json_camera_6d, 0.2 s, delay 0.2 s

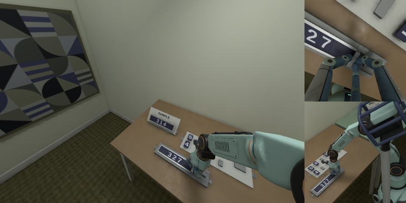R 237 375 574, -2 80 60, 84 34 -42, 8, tips 0 -16 146, 6 7 144, -8 7 144. Base. Camera 676, 0 -81 -59
{"arm": {"position": [0.237, 0.375, 0.574], "rotation": [0.541, -0.495, 0.680, 0.840, 0.341, -0.421], "gripper": 0.008, "thumb": [0.000, -0.016, 0.146], "index": [0.006, 0.007, 0.144], "middle": [-0.008, 0.007, 0.144]}, "base": [0.000, 0.000, 0.000]}

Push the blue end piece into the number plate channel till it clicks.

{"arm": {"position": [0.236, 0.375, 0.575], "rotation": [0.541, -0.495, 0.680, 0.841, 0.340, -0.422], "gripper": 0.013, "thumb": [0.000, -0.020, 0.146], "index": [0.010, 0.008, 0.144], "middle": [-0.011, 0.009, 0.144]}, "base": [0.000, 0.000, 0.000]}
